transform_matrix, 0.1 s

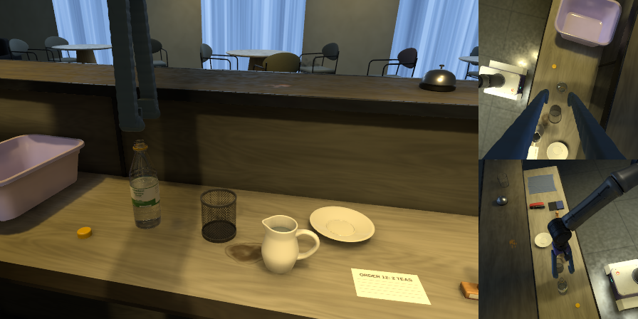R 815 162 1032, -1 -1 -100, 99 11 -1, 70. Camera 185 -188 1219, 90 20 -39, 22 -98 1
matrix: -0.113 0.993 -0.010 0.815 0.993 0.113 -0.013 0.162 -0.011 -0.011 -1.000 1.032; gripper: 0.070

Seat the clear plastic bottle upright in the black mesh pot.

matrix: -0.018 1.000 0.001 0.828 1.000 0.018 -0.001 0.178 -0.001 0.001 -1.000 1.021
